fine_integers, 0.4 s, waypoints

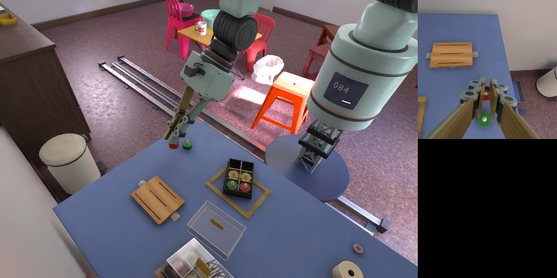R 761 -287 88, 57 -12 -82, -20 -98 0, 9. Camera 1066 104 588, -54 -44 -72, -68 73 6
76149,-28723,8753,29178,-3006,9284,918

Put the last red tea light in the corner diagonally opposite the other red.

68788,-14061,10215,29343,-2474,9292,902
